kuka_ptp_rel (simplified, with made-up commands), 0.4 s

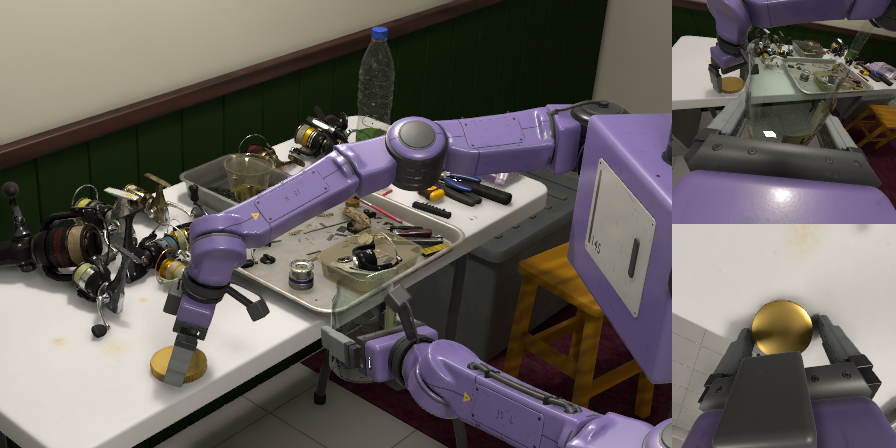R joints 89 6 64 34 80 73 -159, 722 -147 18, 27 -6 -96, -20 -98 0, 94. L joints 82 59 81 121 -28 -8 108, 483 14 159, 33 -91 -24, -94 -34 0, 88. Torso joints 642. Camera 749 1263 998, -16 -87 -47, -99 15 4

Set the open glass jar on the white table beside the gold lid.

R: PTP_REL {A1 1.18, A2 0.49, A3 -0.05, A4 1.07, A5 -0.02, A6 0.86, A7 -0.01}
L: GRIP(77.8)
